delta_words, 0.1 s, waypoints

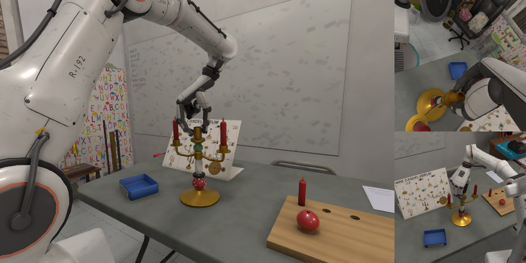R -5 111 721, 15 99 3, -98 14 13, 28, tips 21 40 177, 34 89 178, 9 89 178, -15 61 79, -31 59 72. Base. Camera 378, 0 16 99, 100 3 0

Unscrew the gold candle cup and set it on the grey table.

R cw 28 open 10t501495499i500506500m500506500r500497508l500498507 B501501500
